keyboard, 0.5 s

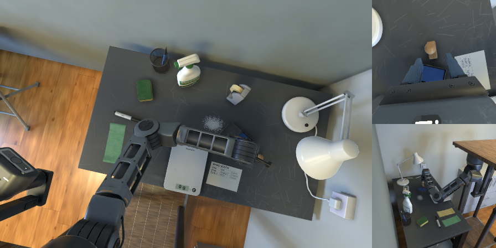R 289 904 -66, 42 90 -15, -33 0 -94, 58. Camera 1000, 0 100 8, 100 0 0

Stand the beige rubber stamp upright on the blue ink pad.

> d25 f25 s3 x8
